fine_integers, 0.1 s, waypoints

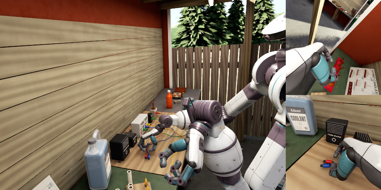R 760 -76 837, -3 45 -89, 100 7 0, 10, tips 24 37 134, 26 80 136, 9 54 92. L 485 545 1197, 78 31 -54, 54 -77 34, 10, tips 24 -37 133, 26 -80 135, 9 -54 92. Base. Camera 355 1034 1599, 33 -90 -28, -94 -32 -7
75959,-7643,83727,-18881,-20251,-4517,999,2377,3662,13372,2600,7957,13562,876,5445,9244,48532,54465,119738,25240,10561,14948,996,2387,-3673,13333,2594,-7968,13542,887,-5449,9232,0,0,0

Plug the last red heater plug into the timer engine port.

76904,-7318,82727,-18966,-20208,-4417,484,2383,4034,13350,2605,7581,13541,877,5445,9344,48513,54511,119757,25359,10462,14808,970,2392,-3644,13368,2556,-7970,13532,887,-5450,9181,22,-44,-6
